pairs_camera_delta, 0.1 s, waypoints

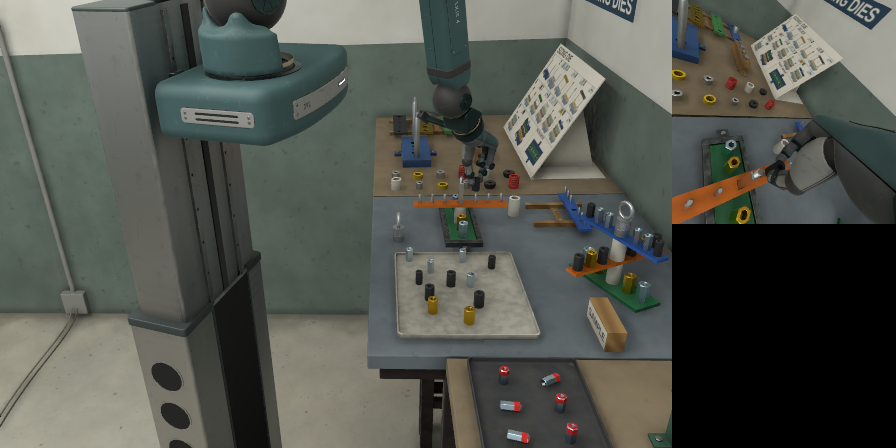R 310 -101 1356, 1 87 49, 82 -29 49, 5, tips 15 32 124, 16 59 125, 6 45 63. Base. Camera 662, -4 -89 -46

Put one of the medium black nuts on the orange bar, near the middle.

position x=+0 y=-1 z=+1 rotation rx=+0.5 ry=+0.8 rz=+0.0 grip=-5 thumb thumb_x=+1 thumb_y=+10 thumb_z=-3 index index_x=+1 index_y=-11 index_z=-4 middle middle_x=+0 middle_y=+0 middle_z=+0 | base forward=+0 left=+0 turn_left=+0.0
